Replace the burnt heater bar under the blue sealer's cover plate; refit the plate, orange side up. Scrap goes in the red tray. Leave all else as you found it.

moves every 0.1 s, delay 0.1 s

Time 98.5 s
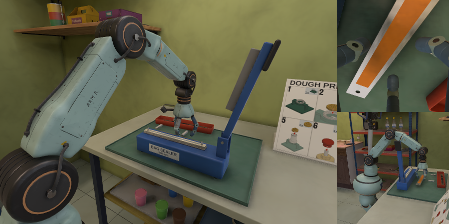C519 R517594442500600500552500585066t500459647i536520646m465521646e468494379

R500511500
R500511500
R500507500
hold
hold
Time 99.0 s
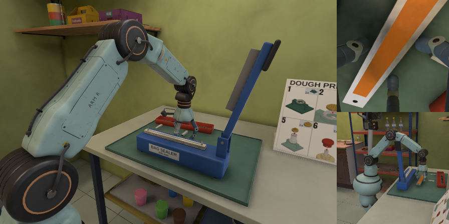C519 R517599442499600500553500585066t500459647i536520646m465521646e470496381

Rt500505500i496498500m504497500
hold
Rt500505500i496498500
Rt500505500i496498500m504498500
Rt500500499i496497500m504498500
Ri496497500m499500500
Rt500505499i497497499m503498499
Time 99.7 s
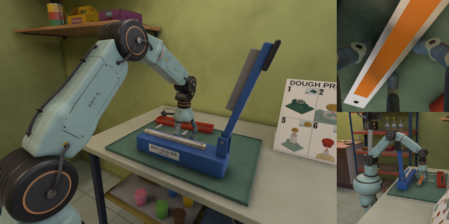C519 R517599442499600500553500585056t500463647i531518647m470518647e469496381

Rt500509499i494496498m506496498
Rt500508499m507496498
hold
Ri495495498
Rm504496499
hold
R500499500
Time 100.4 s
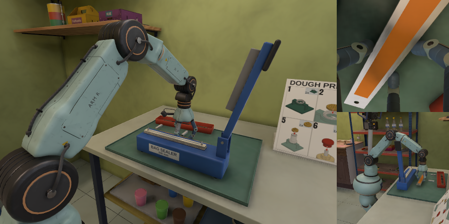C519 R517599442499600500553500585052t500465647i529518646m472518646e470496381

R500494500
R500488500
R500484500
R500479500
R500467500
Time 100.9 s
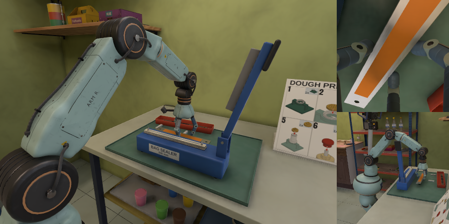C519 R517593442499600500553500585052t500465647i528518646m472518646e469495380

R499457497
R494457487t500507498i497495499m503495499
R489461475499499500500
R484475463
R481490454
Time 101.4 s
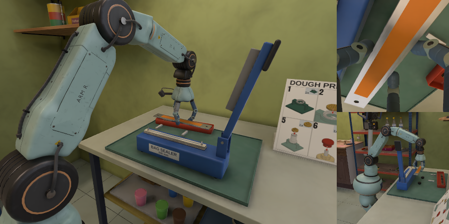C519 R514573435500600500552500585052t500465647i529518646m472517646e463487371

R481499453
R482503458499500501500
R488509472
R495513487
R499509496
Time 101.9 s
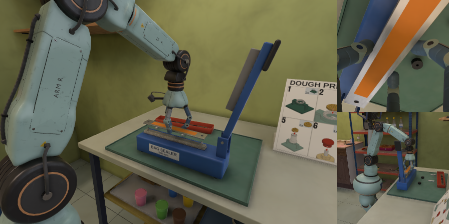C519 R506574414499600500552501585052t500465647i529518646m472517646e452477356

hold
hold
R500501500
R500504501499499500500
R500505501
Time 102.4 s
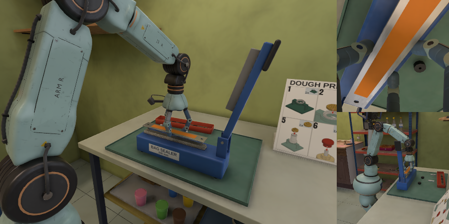C519 R506576413499600499552501585052t500465647i529518646m472517646e452477356

R500505501499500500500
R500505500
R500506500
R500507500
R500507500
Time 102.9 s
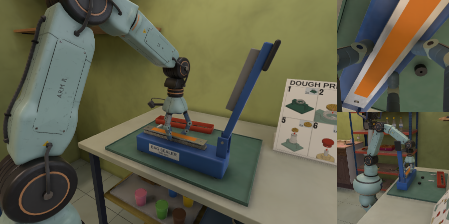C519 R506580414499600498552502586052t500465647i529518646m472517646e454477357

R500504500
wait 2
R500500500t500504499i499497500m501498500
Rt500499500i499500500m501500500
Rt500498500i502501500m498501500
Rt500496500i504502500m496502500
Rt500495500i506503500m494503500
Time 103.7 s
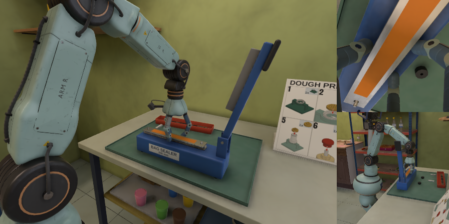C519 R506581414499600498552502586056t500462647i530519646m471518646e454478358

Rt500497500i505502500m495502500
hold
hold
Rm499500500
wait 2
R500493500500499500500
R500486500500498500500t500506500i496497500m505497500
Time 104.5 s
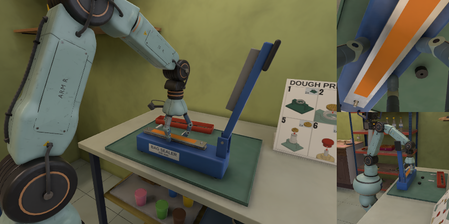C519 R506581414499600498551503586066t500459647i535521646m465520646e454478358

R500484502500492500500t500502500i499499500m501499500
R499486507501485501500t500505499i494496499m506496499
R498492519501482501500t500506500i496498500m504498500
R497498531500482500500t500505500
R495501538500482500500t500504500i497498501m503498501
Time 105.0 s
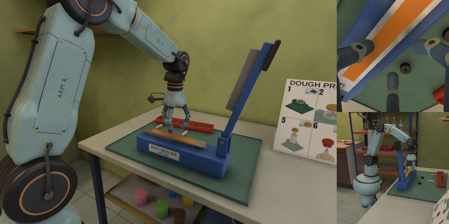C519 R506574419499600498531502595053t500466647i530518646m470517646e453478358

R495501539501482500500t500504500i497498500m503498500
R496501537501482500500t500503500i496498500m503498500
R496502535501482500500t500503499i496498499m504498499
R496506531501482500500t500501500i498499500m501499500
R497509526501482500500
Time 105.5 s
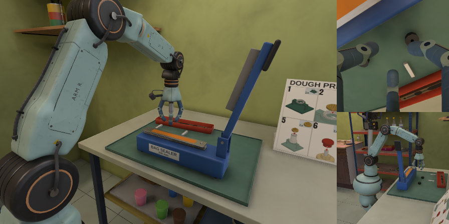C519 R502575440499600498497502600043t500471646i526515646m475515646e457484370

R498516521501482500500t500499501
R498523517501482500500
R498528510501482500500
R499530505501483500500
R500526501501486500500
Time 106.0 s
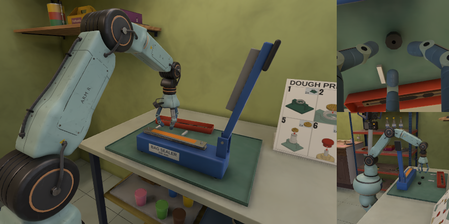C519 R501587449500600499463501593043t500470647i525515646m474515646e460490379

R501519500501490500500
R501510500501494500500
hold
hold
hold
R500504500t500501499
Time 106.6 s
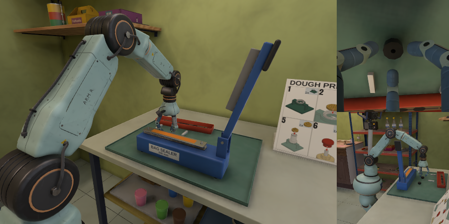C519 R501594449499600500451500587043t500470647i525515646m474515646e461493381

R500508500t500505499i496497499m505498499
R500510501t500502500i498499500m502499500
R499511501t500503499i497498499m504498499
R499511500t500499501i501500501m499500501
R500509500500500499500
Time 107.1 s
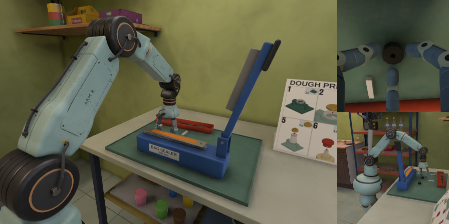C519 R501598449499600500451500587037t500473646i523513646m477513646e462494382

hold
R500501500
hold
Rt500507500i495497500m505497500
hold
Rt500507500i495497500m505497500
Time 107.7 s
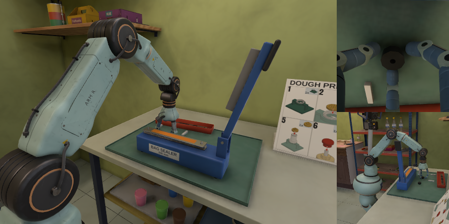C519 R501600449500600500451500587037t500474647i524513647m477513647e462495383

Rt500502499i498499499m502499499
Rt500505498i494497498m506497498
Rt500508496i490495495m510495495
Rt500509496i488494495m512493495
Ri489494495
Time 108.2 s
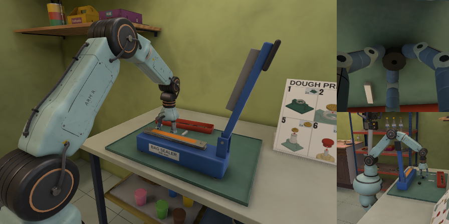C519 R501600449500600500451500587026t500480646i519511646m481511647e462495383

hold
Rm511494495
hold
hold
R500493500500497500500
R500484500500494500500
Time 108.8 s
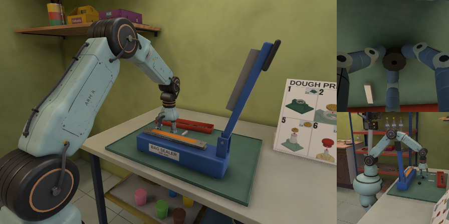C519 R501600449500600500450500587025t500481646i519510646m481511647e462495383

R500474500500489500500
R500466500500485500500
R500461499500483500500
R499462498499483500500
R496466496499483500500
